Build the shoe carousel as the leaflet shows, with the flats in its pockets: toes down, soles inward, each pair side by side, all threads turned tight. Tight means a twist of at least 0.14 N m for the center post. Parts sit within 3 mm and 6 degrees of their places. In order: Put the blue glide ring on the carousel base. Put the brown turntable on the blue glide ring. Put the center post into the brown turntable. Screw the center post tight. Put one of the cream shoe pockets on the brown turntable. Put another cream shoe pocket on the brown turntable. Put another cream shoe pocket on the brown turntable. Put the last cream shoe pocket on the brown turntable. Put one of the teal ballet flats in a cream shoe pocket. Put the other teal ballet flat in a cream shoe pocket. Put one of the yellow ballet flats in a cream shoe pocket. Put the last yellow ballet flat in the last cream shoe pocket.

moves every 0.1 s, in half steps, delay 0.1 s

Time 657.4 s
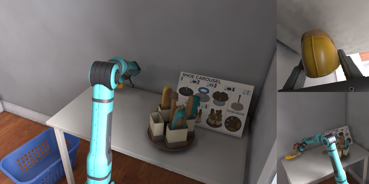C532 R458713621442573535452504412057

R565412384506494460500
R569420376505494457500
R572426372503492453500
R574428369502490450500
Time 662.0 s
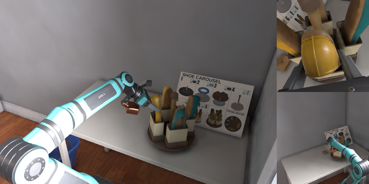C532 R525674492573568511516499401057

R492518499501500496500
hold
hold
hold
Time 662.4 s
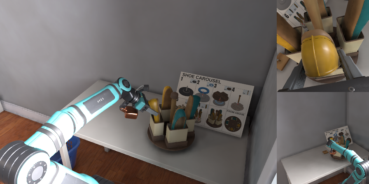C532 R523679492575565512517499401057

hold
R500500500500500500518
hold
hold
hold
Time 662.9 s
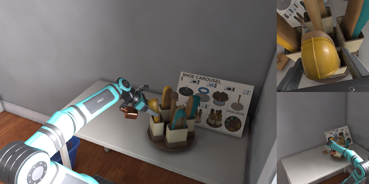C532 R523679492575565512517499401075

hold
R500498498
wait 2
R484486497
R468470495
R443448490
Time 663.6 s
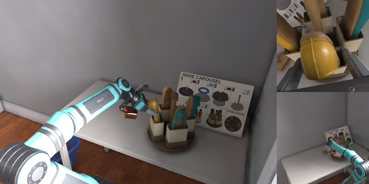C532 R522678492575565512517499401075

R425432487
R415414486
R417398486
R437382489
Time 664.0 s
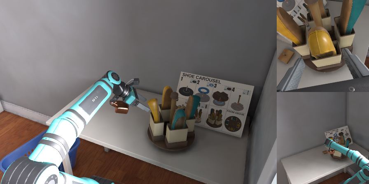C532 R510667490575565512517499401075

R459368493
R476360496
R484358497
R490370498
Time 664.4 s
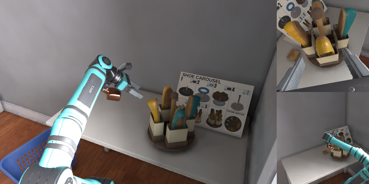C532 R503646488575565512517499401075

R492386499
R494414499
R496440499
R498466500
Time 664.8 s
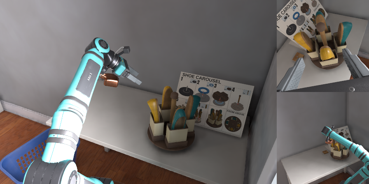C532 R501628488575565512517499401075

hold
hold
hold
hold
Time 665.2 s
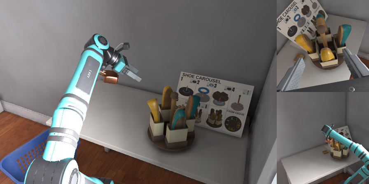C532 R501625488575565512517499401075

hold
hold
hold
hold
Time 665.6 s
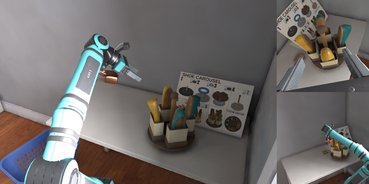C532 R501625488575565512517499401075

hold
hold
hold
hold
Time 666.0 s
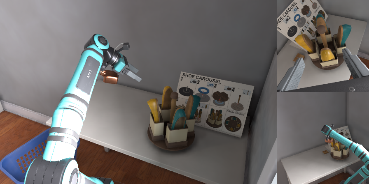C532 R501625488575565512517499401075

done
